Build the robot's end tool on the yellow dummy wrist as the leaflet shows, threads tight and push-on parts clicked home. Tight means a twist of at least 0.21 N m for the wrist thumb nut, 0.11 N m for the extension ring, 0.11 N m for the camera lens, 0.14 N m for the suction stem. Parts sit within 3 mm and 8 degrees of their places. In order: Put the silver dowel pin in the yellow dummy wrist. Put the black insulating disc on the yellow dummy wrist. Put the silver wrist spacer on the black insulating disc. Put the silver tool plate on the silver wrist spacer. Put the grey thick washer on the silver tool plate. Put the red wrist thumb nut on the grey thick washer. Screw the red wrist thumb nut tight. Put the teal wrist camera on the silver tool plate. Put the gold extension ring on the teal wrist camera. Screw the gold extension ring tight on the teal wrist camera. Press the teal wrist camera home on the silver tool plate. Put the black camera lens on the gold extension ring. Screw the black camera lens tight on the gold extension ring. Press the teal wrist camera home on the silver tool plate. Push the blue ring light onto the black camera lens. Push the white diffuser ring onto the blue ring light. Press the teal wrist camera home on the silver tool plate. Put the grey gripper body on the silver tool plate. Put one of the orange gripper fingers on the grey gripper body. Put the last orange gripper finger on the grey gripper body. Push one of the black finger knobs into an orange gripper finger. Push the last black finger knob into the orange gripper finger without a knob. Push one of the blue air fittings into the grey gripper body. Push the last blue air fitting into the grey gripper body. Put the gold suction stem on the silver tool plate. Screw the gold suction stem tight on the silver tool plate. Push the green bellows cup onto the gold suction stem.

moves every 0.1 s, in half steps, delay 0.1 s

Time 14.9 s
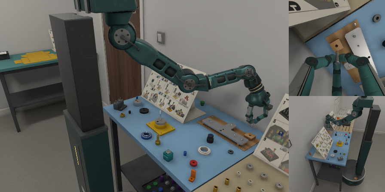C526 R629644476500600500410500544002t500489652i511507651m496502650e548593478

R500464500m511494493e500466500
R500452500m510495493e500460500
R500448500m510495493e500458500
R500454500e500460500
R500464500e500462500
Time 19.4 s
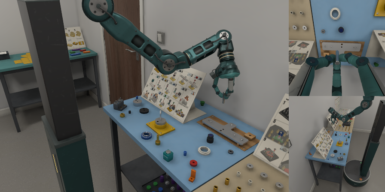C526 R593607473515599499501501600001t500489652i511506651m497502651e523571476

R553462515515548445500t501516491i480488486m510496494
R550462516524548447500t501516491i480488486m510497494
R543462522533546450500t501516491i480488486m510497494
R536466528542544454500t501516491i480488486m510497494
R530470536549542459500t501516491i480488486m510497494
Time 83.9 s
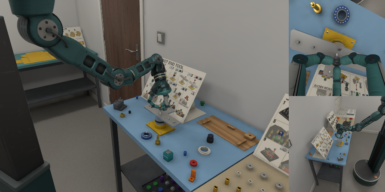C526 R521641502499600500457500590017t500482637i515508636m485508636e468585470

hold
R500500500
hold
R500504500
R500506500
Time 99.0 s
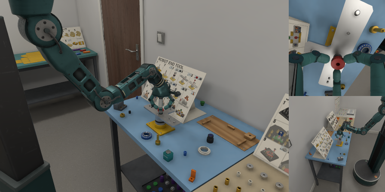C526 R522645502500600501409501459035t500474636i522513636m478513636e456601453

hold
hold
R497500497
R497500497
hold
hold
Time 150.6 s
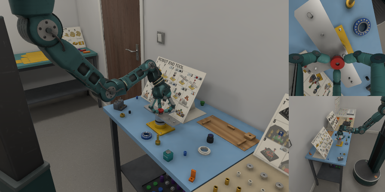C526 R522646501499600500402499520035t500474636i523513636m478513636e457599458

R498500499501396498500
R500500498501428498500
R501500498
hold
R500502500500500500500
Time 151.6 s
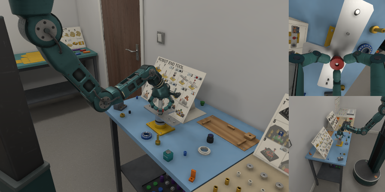C526 R521646501501600501409501459030t500477636i521512636m479512636e455602452

Rt500498500i496498500m499500500
Rt500500499i498499499m502499499
R500500500500502500500t500503498i495497497m505497497
R500502500500536502500t500504498
R500502502499580502500
R500500502498602500500m506497497
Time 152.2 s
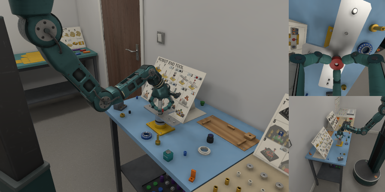C526 R521646501499600501403500478027t500478636i518510636m481511636e456600455

R500500502500606498500i495497497
R502500501500608500500t500504498i494496496m507496496
R503500503500608500500
R503500503498610500500
R503500503498608500500
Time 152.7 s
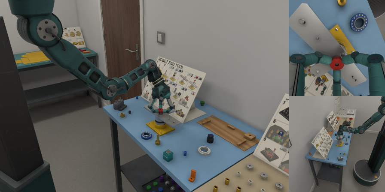C526 R521646501500600501436500577026t500479635i518511636m481511635e464590467

R505500503498606500500
R505500503500604502500
R505498503500574502500
R504498501500532500500
hold
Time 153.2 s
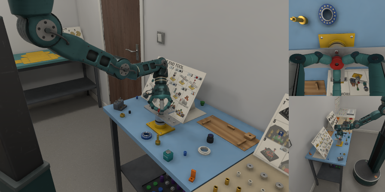C526 R521646501501600500503500600026t500478635i519511636m482511635e475574475

hold
R500500500500500500500
hold
hold
hold
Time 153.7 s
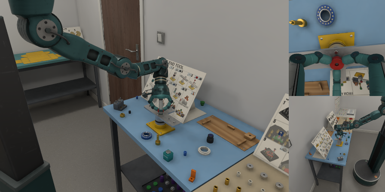C526 R521646501501600499503501600026t500478635i519511636m482511635e475575475

hold
R500500500500500500500
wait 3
Rt500502499i496497498m504498498
Rt500501500i499499500m501500500
Rt500499500i501500500m499500500
Rt500498500i501501500m499501500
Rt500498500i502501500m498501500
Rt500498500
Rt500498500i502501500
hold
R500500500500484502500m499501500
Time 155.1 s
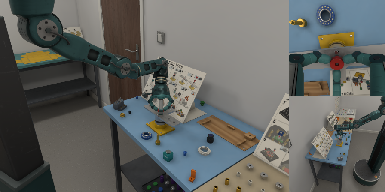C526 R521646501501600499503501600033t500475636i521512636m479512636e474575475

R502500501500442502500
R500500502500406502500
R498500500500394500500
R498500499500394498500
R498500499500392500500i501500500
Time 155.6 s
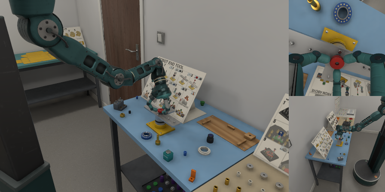C526 R522646502500600500432500573034t500474636i522513636m478513636e463590467

R500500498500392500500
R500500498500394500500
R499500496500392500500
R500500498502392500500
R500500498502408500500
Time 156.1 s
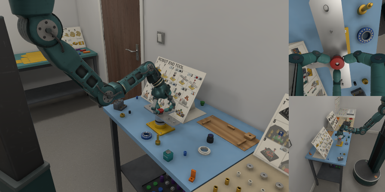C526 R521646501499600500402499480035t500474636i523513636m478513636e456601455

R500500500501452498500
R500500500502486500500
hold
hold
Rt500504500i496498500m504498500
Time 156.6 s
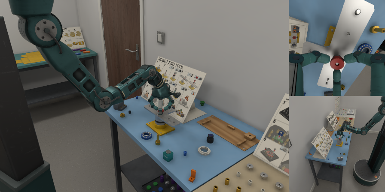C526 R521646501500600501409500459035t500474636i523513636m478513636e455602452

hold
Rt500504500i496498500m504498500
Rt500500501i496498500m500500501
Rt500503498i494497496m506496496
Rt500509494i487492490m514492490
Rt500510493i486492489m515491489
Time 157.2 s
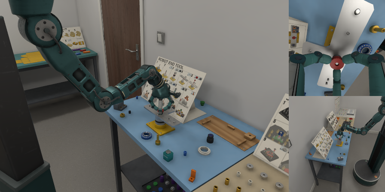C526 R521646501500600501409500459026t500478635i519511636m482511636e455602452

Rt500509495i487492491m514492491
Rt500510494i485491489m515491489
Rt500512493i483490488m517490488
Rt500513491i481489485m519489485
hold
R500500500500518500500
R500500500498558500500i481489486
R500500500498592500500
R500500502500606500500
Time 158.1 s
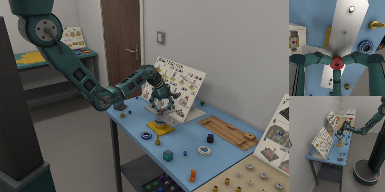C526 R521646501500600500401500486026t500479635i519511636m482511635e456600456

R502500501500610500500
R502500501500610500500
R502500501500608500500
R503500503500610500500
R503500503498610500500
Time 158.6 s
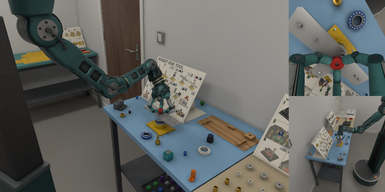C526 R521646501500600501435500576026t500479635i519511636m482511636e465588468

R505500503500608500500
R505500503500594502500
R502500501500556502500i480488485m517490487
R502500501500522500500
hold
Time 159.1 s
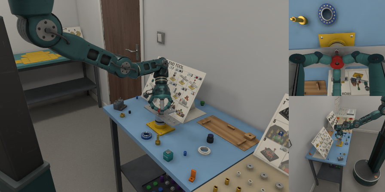C526 R522646501501600499501501600026t500478635i520511636m483510635e475573475

hold
R500500500500500500500
Ri480488483
hold
hold
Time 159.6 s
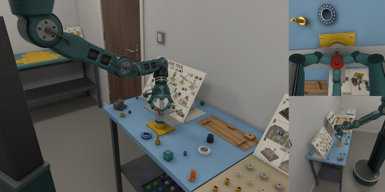C526 R522646501501600499500501600026t500478635i520511636m483510635e475574475

R500500500500500500500
hold
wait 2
Rt500513492i482488485m515491489
R500500500500504500500t500506497i491494495m507496496
R502498501502508501500t500499500i499500500m501500500
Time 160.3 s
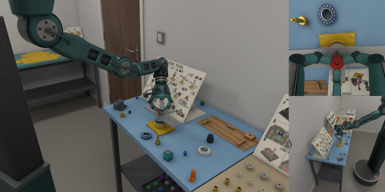C526 R522646501501600499500501600026t500478636i520511636m483510635e475574475

R502498501502508501500i501500500m499500500
Rt500498500i501501500m498501500
R500500500t500498500i501501500m498501500
Rt500496499i503501499m496502500
Rt500491501i507504499m492505500
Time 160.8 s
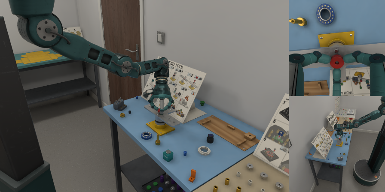C526 R522646502501600500503500600031t500475636i522513637m481511635e475573475

Rt500494500i506503499m493504500
Rt500497501i503502500m495503501
hold
hold
Rm499501500
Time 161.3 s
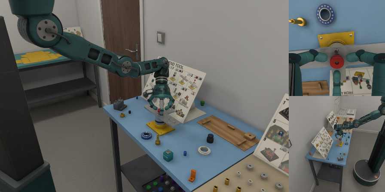C526 R522646502501600500503500600046t500469637i527516636m474515636e475573475

R505490505501498498500
R515476511507494494500
R523474500508486492500
R528480480506476490500
R519488452500470494500
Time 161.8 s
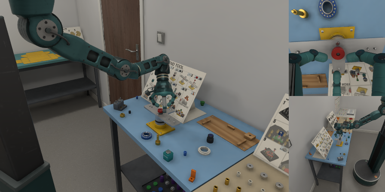C526 R527641500507600505490495599046t500469637i527516636m473516636e473579471

R506498426495468497500
R492508411493470504500
R483512407492472508500
R485516409492472508500
R493520415495470505500
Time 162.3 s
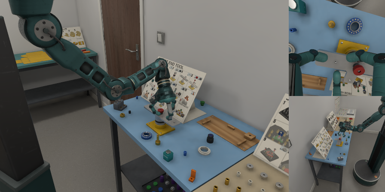C526 R525643478502600501465500594046t500469637i527516636m473516636e465595456

R502522417499468502500
R506524412498466500500
R506524410498468500500
R505526408500472500500
R503530413500482498500
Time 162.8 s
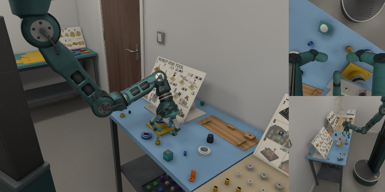C526 R526649454500600500439499580046t500469637i527516636m473516636e457604441

R500532419500492498500
R499532438
R500532459
R500524477
hold
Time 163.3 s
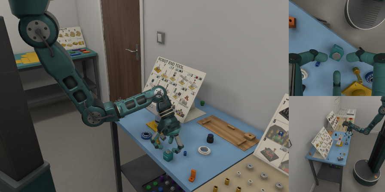C526 R526657440500600500437500577046t500469637i527516636m473516636e452607434

hold
R498500500
hold
R500512500500498500500
R500530502500496500500
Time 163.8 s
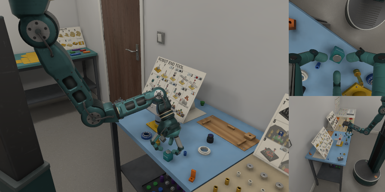C526 R526658440500600500436500577046t500469637i527516636m473516636e452607434

R498538500
R500536500
R500522500
R500508500500500500500
hold
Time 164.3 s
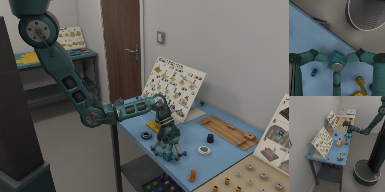C526 R526666440500600500435500576046t500469637i527516636m473516636e451608434

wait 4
R500500502
hold
hold
Ri499499500m501500500
Rt500504500i496498500m504498500
hold
Rt500505500i496498500m504498500
Rt500505500i496498500m504498500
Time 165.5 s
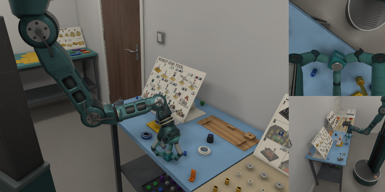C526 R526666440500600500435500576038t500473637i524514637m476514636e451608434

Ri498499500m504498500
Rt500503500i501500500m499500500
Rt500503500
Rt500499499i497498499m502499499
Rt500502497i492495496m508495496
Rt500505495i488493493m512493493
Rt500505497i490494495m510494495
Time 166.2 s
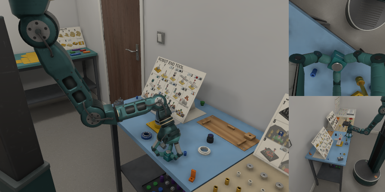C526 R526666440500600500435500576034t500477635i523513637m477513636e451608434

Rt500503499
hold
Ri490494494
hold
hold
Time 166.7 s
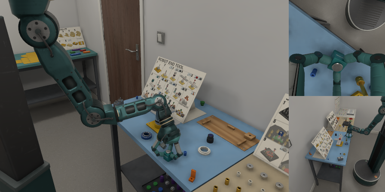C526 R526666440500600500435500576033t500478635i523513637m477513637e451608434

R499476502
R498450509t500502499
R493434531
R487430555500502502500i489494493m511494493
R484438574t500503499i488494493m512494493
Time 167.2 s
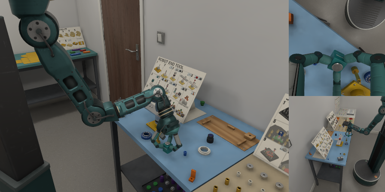C526 R525653446500600500436500576033t500478635i523513637m477513637e452607437

R483448587500504502500t500504498i486493492m514493492
R480458592t500505498i486493491m514493491
R481460594502504501500i486493491m514493491
R481466596i486493491m514493491
R479468596502502501500i486493491m515493491
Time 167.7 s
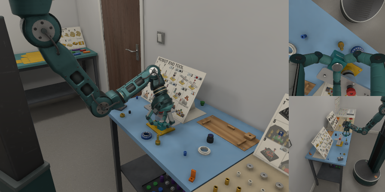C526 R520641471500600501438499578033t500479635i523513637m477513637e457603448

R477470597502504501500t500504498i486493491m515493491
R481470596i486493491m515493491
R488472598502500500500i486493491m515493491
R490474599505498497500i485493491m515493491
R488480600505500497500i485493491m515493491
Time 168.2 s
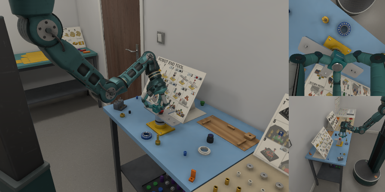C526 R515634498501600503439498579033t500478635i523513637m477513637e460594464

R483488595504502499500i485493491m515493491
R475504587501506504500i485493491m515493491
R469520572500508506500i485493491m515493491
R479534547i485493491m515493491
R491538523i485493491m515493491
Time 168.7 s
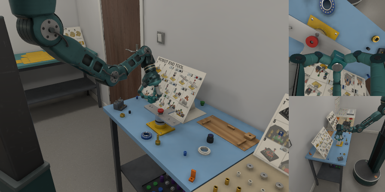C526 R509637519499600503442496582033t500479635i523513637m477513637e461584478

R498524507i485493491m515493491
R498508500i485493491m515493491
Ri485494491m515493491
R500500500t500504499i485494491m515493491
Ri485494491m515494491
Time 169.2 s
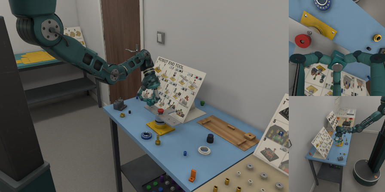C526 R509640520499600504442496582033t500479635i523513637m477513637e461583478

R502504501500502500500i485494490m515494490
R504508499i485494490m516494490
R502508500500502502500i485494490m516494490
R500508500i485494491m516494490
R500508500i485494490m516494490
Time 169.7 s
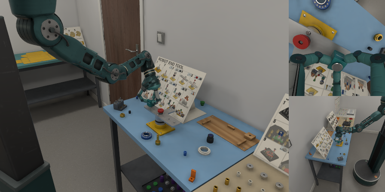C526 R509642520498600504444495582033t500479635i523513637m477513637e461582478

R500508500i485494490m516494490
R500508500i485494490m516494490
R500508500i485494491m516494490
R500508500i485494491m516494490
R500508500i485494491m516494490
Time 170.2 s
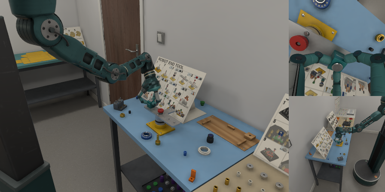C526 R509644520498600504444495582033t500479635i523513637m477513637e462582479

R500508500i485494491m516494491
R500508500500500500500t500503499i485495491m516494491
Ri485495491m516494491
R500500502i485495491m516494490
Ri485495491m516495490
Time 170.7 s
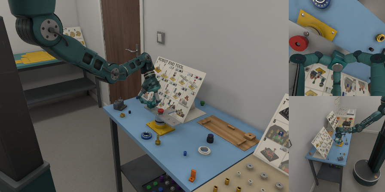C526 R509644520498600504444495582033t500479635i523513637m477513637e461582478

Ri485495491m516495490
Ri485495491m516494490
Ri485495491m516494490
Ri485495491m516495490
R500502500t500502499i488496493m512496493
Rt500501500i496499498m504498498
Rt500499500i501500500m499500500
Rt500498500i501501500m499501500
Rt500498500i502501500m498501500
Rt500497500i502501500m498501500
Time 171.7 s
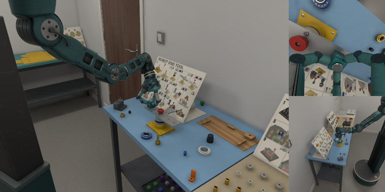C526 R509644520498600504444495582036t500477635i524514637m476514637e461583478

Rt500494500i504502500m496502500
Rt500494501
Rt500495501i502501500m498501500
hold
hold
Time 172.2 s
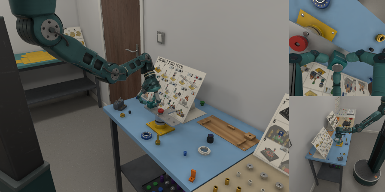C526 R509644520498600504444495582046t500469636i528516637m473516637e461583478

hold
R500494500
R498472500
R492454502500494500500
R460460512500468498500
R423478522497442497500
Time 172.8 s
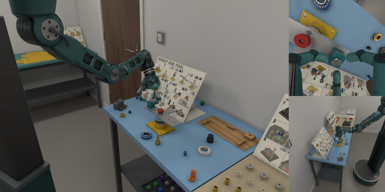C526 R506637521498600504436495576046t500469636i528516637m473516637e458585478

R404492527497430497500
R400502528497426497500
R402514527497424497500
R406528526498426499500
R413552524498432500500
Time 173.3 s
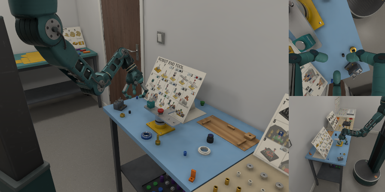C526 R480639528500600500402500518046t500469636i528516637m473516637e440598471

R427572521500442500500
R448584515500460500500
R469584510500478500500
R487572505502490500500
R496554501
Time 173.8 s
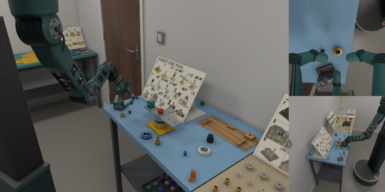C526 R467659532500600499401500485046t500469636i528516637m473516637e433602466

R500530500
hold
hold
hold
R501516498500500502500
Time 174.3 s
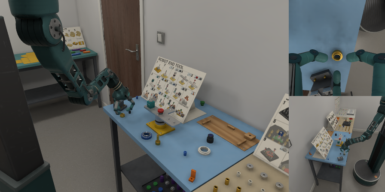C526 R467663532500600500401500485046t500469636i528516637m473516637e433602465

R503534495
R501536498
R500530500500500500500
R500516500
hold
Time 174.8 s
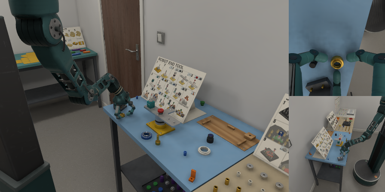C526 R467670531499600500401499485046t500469636i528516637m473516637e433602466

R500500500
hold
Rt500501500i497498500m503498500
Rt500503500i495497500m505497500
hold
Rt500505500i495497500m505497500
Rt500505500i495497500m505497500
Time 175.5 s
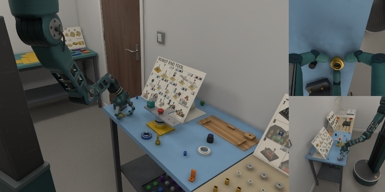C526 R467670531500600500401500485037t500472636i523513637m477513637e433602466

Ri495497500
Rt500503500i495497500m505497500
Rt500503500i495497500m505497500
Rt500503500i500500499m500500499
Rt500499500i498499499m502499499
Rt500502498i495497496m505497496
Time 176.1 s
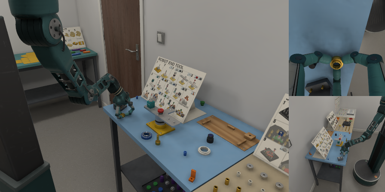C526 R467670531500600500401500485027t500478637i519511637m481511637e433602466

Rt500504497i491495495m509495495
Rt500506497i490494494m510494494
hold
Rt500505497
hold
hold
